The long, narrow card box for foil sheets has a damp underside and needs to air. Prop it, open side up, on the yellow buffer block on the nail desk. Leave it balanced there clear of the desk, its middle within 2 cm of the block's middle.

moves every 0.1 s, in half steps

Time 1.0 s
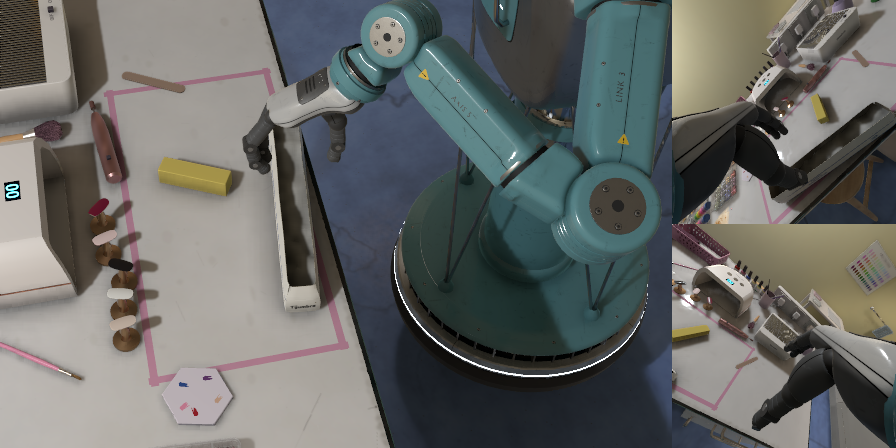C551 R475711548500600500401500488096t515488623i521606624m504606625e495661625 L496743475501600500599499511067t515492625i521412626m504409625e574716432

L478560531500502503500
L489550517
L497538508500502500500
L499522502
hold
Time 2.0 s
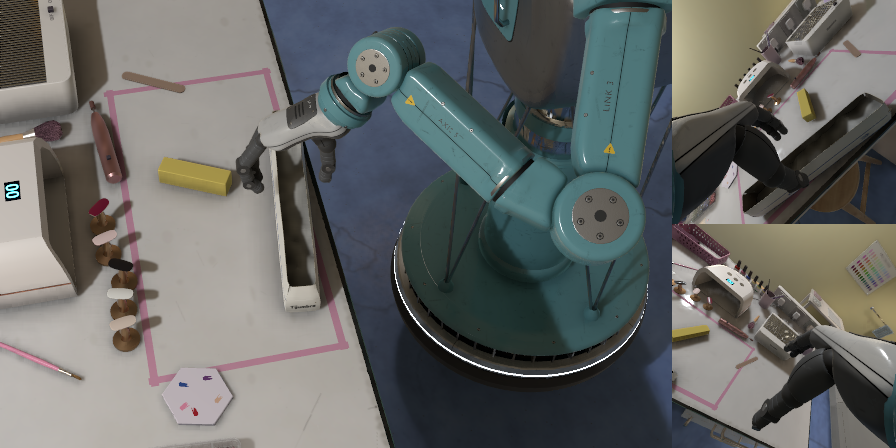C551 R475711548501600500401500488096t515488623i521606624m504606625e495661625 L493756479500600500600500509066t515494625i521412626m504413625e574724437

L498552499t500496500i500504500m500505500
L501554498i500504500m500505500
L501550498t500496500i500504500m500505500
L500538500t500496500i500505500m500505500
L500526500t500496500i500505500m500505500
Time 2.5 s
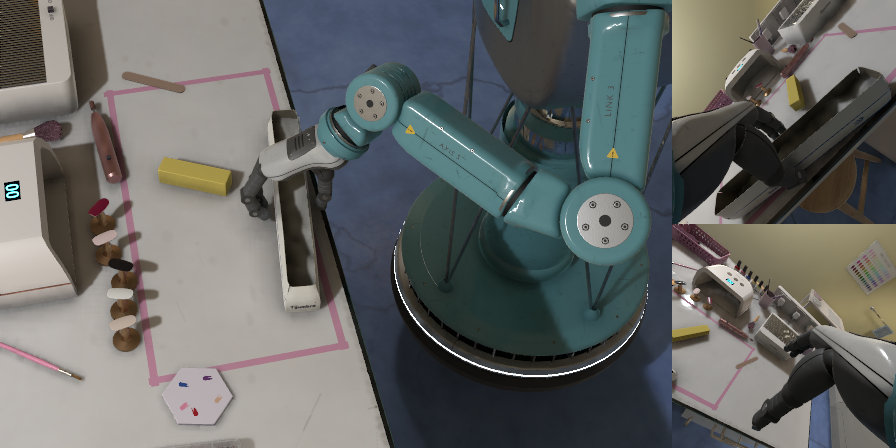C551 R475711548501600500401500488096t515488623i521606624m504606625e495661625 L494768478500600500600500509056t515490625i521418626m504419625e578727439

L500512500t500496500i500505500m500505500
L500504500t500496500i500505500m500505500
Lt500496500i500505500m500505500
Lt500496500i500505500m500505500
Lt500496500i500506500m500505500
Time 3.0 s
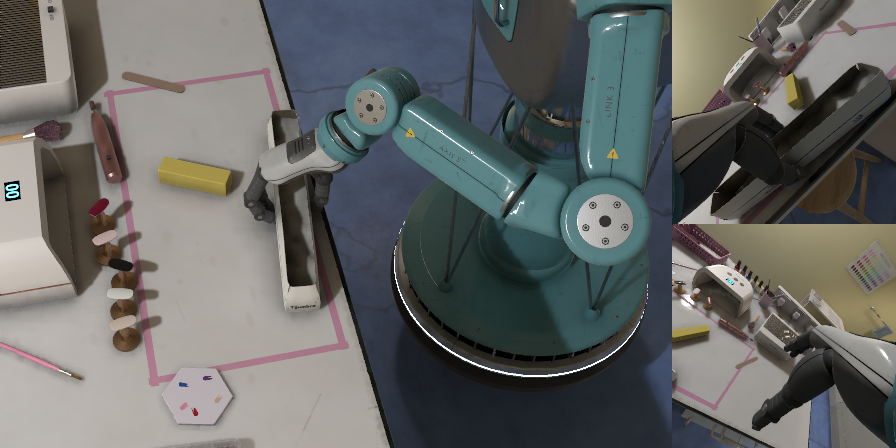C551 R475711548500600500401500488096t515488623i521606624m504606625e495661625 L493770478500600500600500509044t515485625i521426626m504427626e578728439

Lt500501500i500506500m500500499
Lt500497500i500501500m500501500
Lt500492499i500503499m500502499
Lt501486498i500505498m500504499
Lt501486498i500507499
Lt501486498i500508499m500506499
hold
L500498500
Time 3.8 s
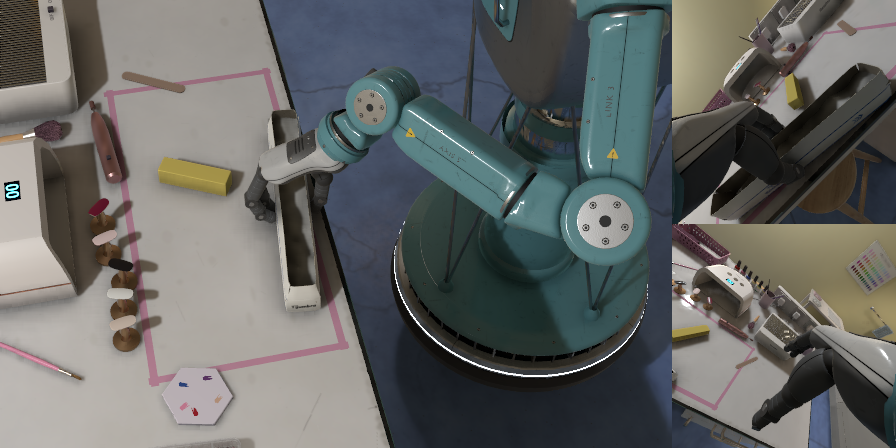C551 R475711548500600500401500488096t515488623i521606624m504606625e495661625 L493770478500600500600500509040t516483625i521428626m504428625e578728439

L500486500
L500472500
L497452500499500502500
L492434504
L473428512
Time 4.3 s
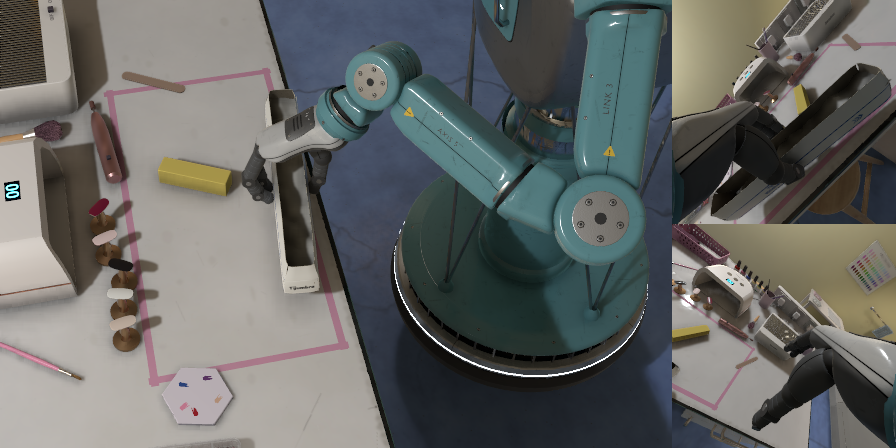C551 R475711548500600500401500488096t515488623i521606624m504606625e495661625 L492758479499600500600501509040t516483625i521428626m504428626e575726438

L450432522
L428452530
L416476536
L415494538
L422504535
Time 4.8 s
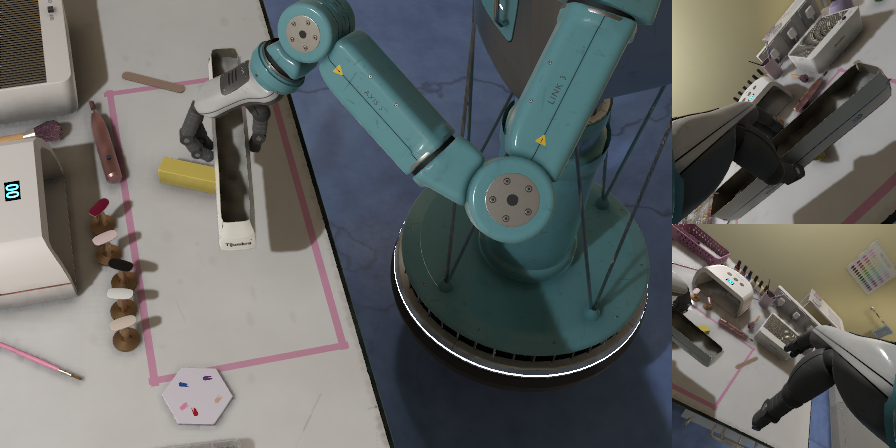C551 R475711548500600500401500488096t515488623i521606624m504606625e495661625 L472750488500600500600500509040t516483625i521428626m504428626e553729448

L435512528
L448518521
L466518514
L478512508
L489506504
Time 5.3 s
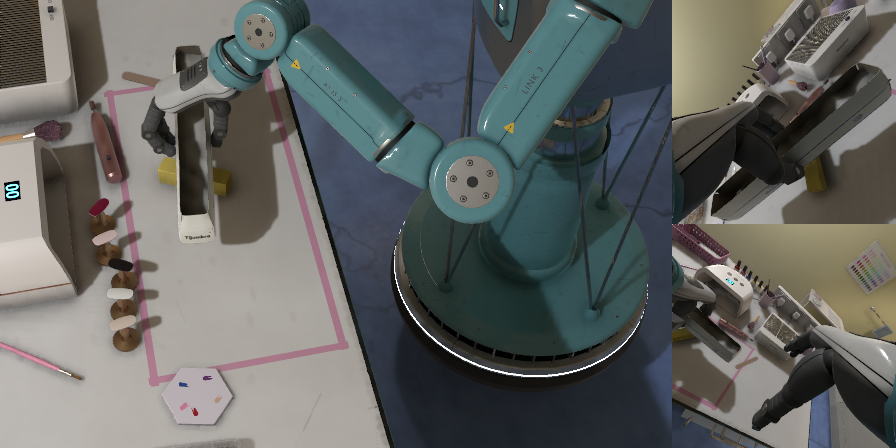C551 R475711548500600500401500488096t515488623i521606624m504606625e495661625 L462754492500600500600500509040t516483625i521428626m504428626e544730456

hold
hold
hold
L502512501
L502526501
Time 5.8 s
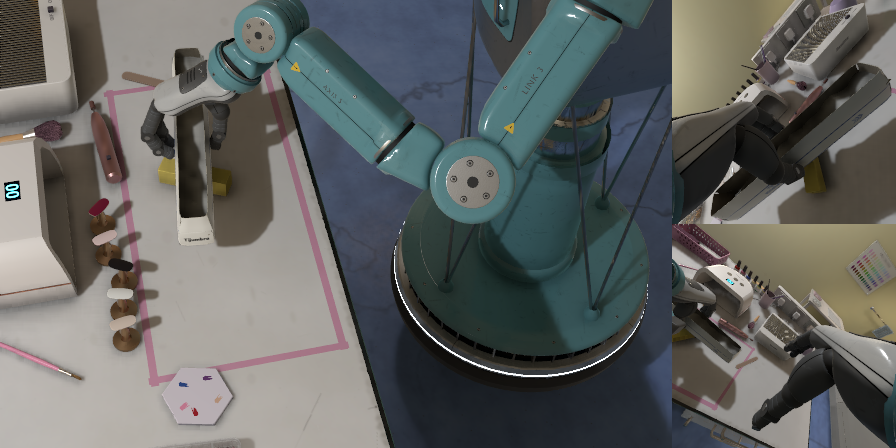C551 R475711548501600500401500488096t515488623i521606624m504606625e495661625 L462756492500600499600500509040t516483625i521428626m504428626e544731457

L502532501501498498500
L502530501
L500522500
L500514500
L501512498
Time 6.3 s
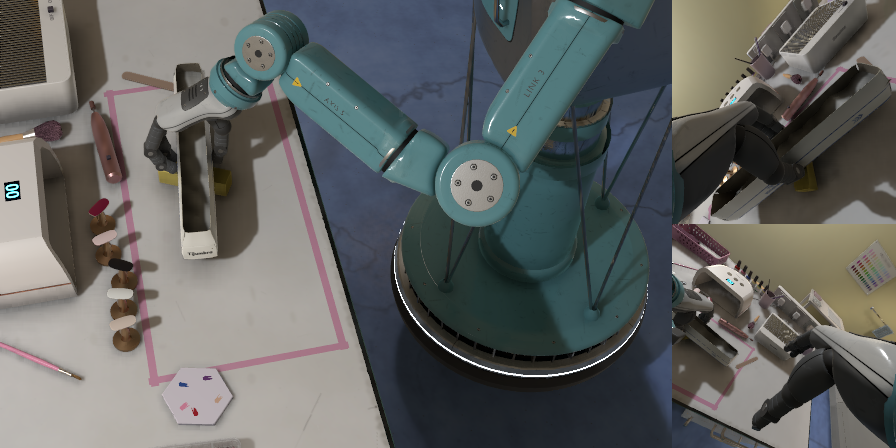C551 R475711548501600500401500488096t515488623i521606624m504606625e495661625 L462763492500600500599500510040t516483625i521428626m504428626e546733458

L500510500
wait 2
Lt500490499i499506499m500504499
Lt500497500i500502500m500501500
L500500500t500501500i500499500m500499500
L500498500t500501500i500499500
L500488500t500502500i500498500m500498500
L500474500t500502500i500498500m500497500e492488491
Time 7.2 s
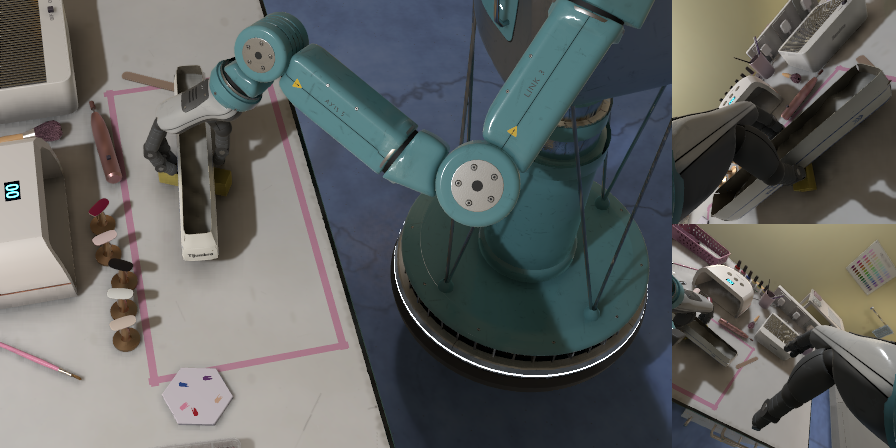C551 R475711548501600500401501488096t515488623i521606624m504606625e495661625 L462763492500600500599500510045t515486625i521426626m504426626e546733458

L500456500t500505500i500493500m500493500
L503442500t500509500i500488500m500488500
L510430500t500513500i500484500m500485500
L520424500t500516499i500483499m500483499
L537434501t500517499i500486500m500482500
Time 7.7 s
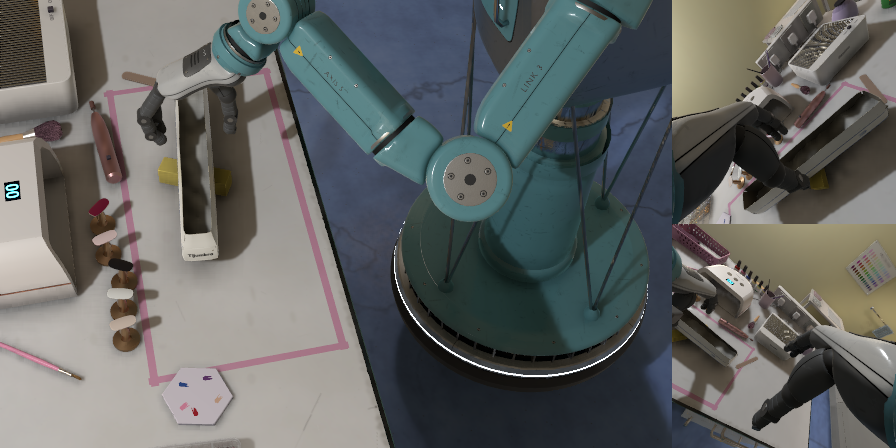C551 R475711548501600500401500488096t515488623i521606624m504606625e495661625 L463749492500600500599500510069t515496625i521412626m504412626e542728455

L549450502t500513498i500485498m500484499
L549464502m500490500
L543474503
L532482502
L522488502
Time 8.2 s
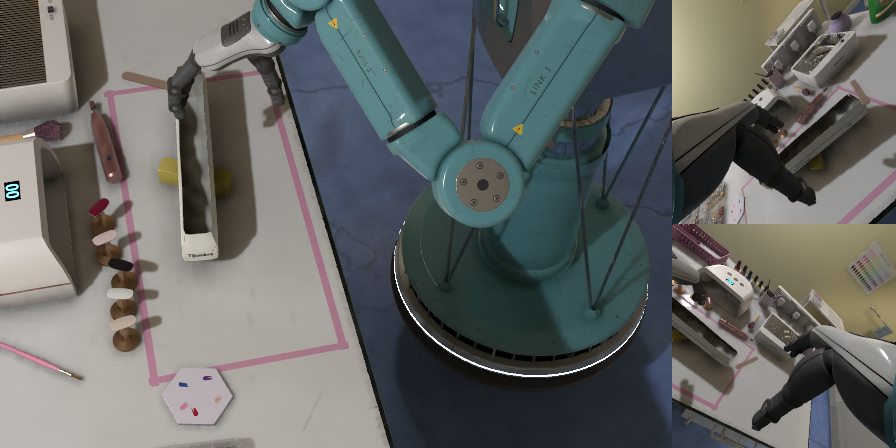C551 R475711548501600500401501488096t515488623i521606624m504606625e495661625 L475738493500600500599500510096t515512623i521395624m504394626e545727452

L510494500
L503498500
hold
hold
hold
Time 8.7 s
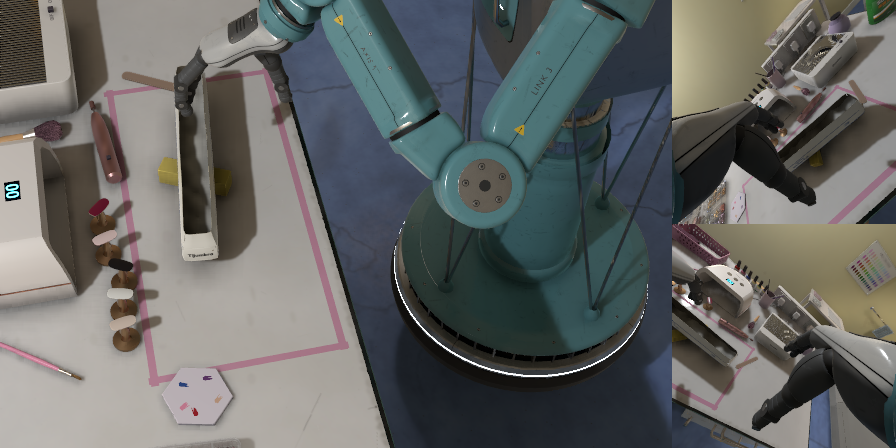C551 R475711548501600500401500488096t515488623i521606624m504606625e495661625 L477736493500600500599500510096t515512623i521394624m504394626e545726451

hold
hold
hold
hold
hold
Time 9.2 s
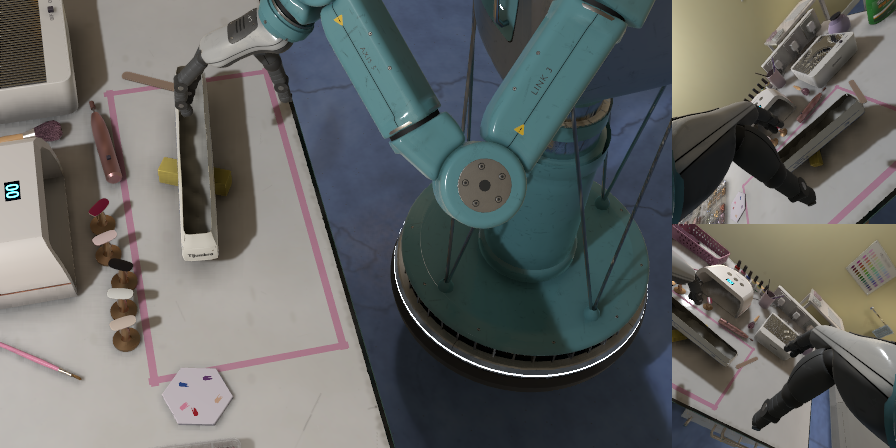C551 R475711548500600500401500488096t515488623i521606624m504606625e495661625 L477736493500600500599500510096t515512623i521394624m504394626e545726451

done
